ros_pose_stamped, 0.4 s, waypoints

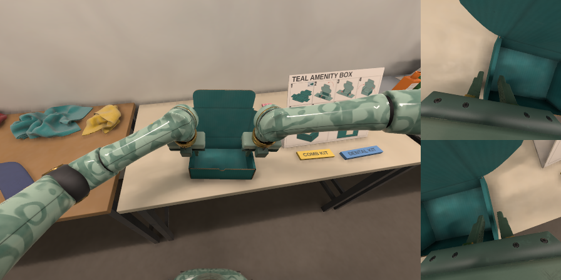R 503 -155 870, 27 -1 -96, -3 -100 0, 29. L 506 71 869, 27 -1 -96, -1 -100 1, 32. Base. Head 0 49. Camera 157 0 1335, 66 0 -75, 0 -100 0
right_pose: {position: {x: 0.5025, y: -0.1551, z: 0.8700}, orientation: {x: 0.991, y: -0.013, z: 0.137, w: 0.002}}
right_gripper: {position: 0.0286}
left_pose: {position: {x: 0.5059, y: 0.0713, z: 0.8690}, orientation: {x: 0.990, y: -0.005, z: 0.139, w: 0.006}}
left_gripper: {position: 0.0320}
base: {forward: 0.0000, left: 0.0000, turn_left: 0.000}
head: {pan: 0.000, tilt: 0.850}

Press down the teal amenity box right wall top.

right_pose: {position: {x: 0.5137, y: -0.1506, z: 0.8736}, orientation: {x: 1.000, y: -0.014, z: 0.000, w: -0.003}}
right_gripper: {position: 0.0000}
left_pose: {position: {x: 0.5185, y: 0.0684, z: 0.8731}, orientation: {x: 1.000, y: -0.007, z: 0.001, w: 0.005}}
left_gripper: {position: 0.0000}
base: {forward: 0.0002, left: 0.0000, turn_left: 0.000}
